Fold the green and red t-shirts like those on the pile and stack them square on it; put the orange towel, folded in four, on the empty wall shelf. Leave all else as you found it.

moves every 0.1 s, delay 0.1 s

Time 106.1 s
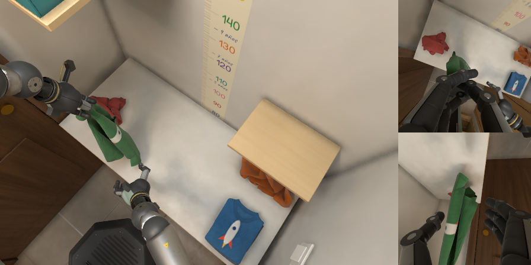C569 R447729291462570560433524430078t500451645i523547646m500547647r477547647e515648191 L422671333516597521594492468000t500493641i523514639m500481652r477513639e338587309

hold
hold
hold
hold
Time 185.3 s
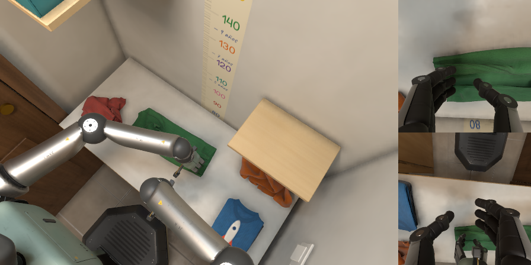C569 R477756275500600500412500547039t500471645i523528647m500528647r477528646e523656226 L498781321510599514421499562033t500526645i523475647m500475647r477476646e421689322

hold
hold
hold
hold
L497500502 B500500498
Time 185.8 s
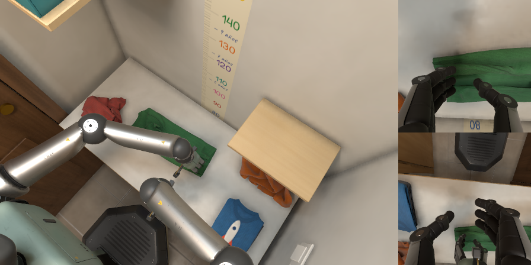C569 R477757275500600499412500547039t500471645i523528647m500528647r477528646e523657226 L498781321510599514421499562033t500526645i523475647m500475647r477476646e421689322

L494499504500499500500 B501500495
L490499506500498500500 B501500491
L488499508500497499500 B501500487
L486500510500496499500 B501500484
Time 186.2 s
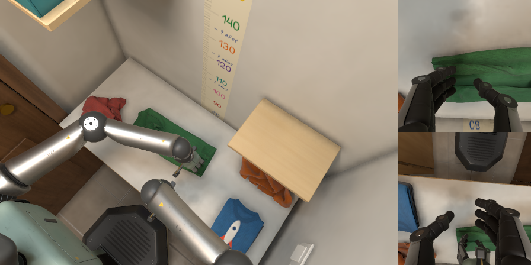C569 R478757273500600499412500548039t500471645i523528647m500528647r477528646e523657224 L498781322510598514421500562033t500526645i523475647m500475647r477476646e421689323

L484499512500496500500 B502500482
L483499513500496500500 B502500480
L482499514500496500500 B502500479
L481500514500496500500 B502500479
